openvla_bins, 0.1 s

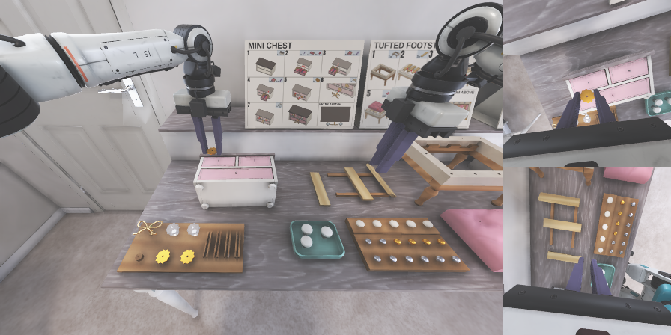R 321 -8 420, 0 74 67, -1 67 -74, 17. L -120 -56 510, 0 75 66, 99 8 -9, 33. Base. Head 0 42. Camera 488, 0 -74 -67

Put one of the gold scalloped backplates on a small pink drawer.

128 128 128 128 128 128 35 131 128 133 129 131 130 47 128 128 128 128 128
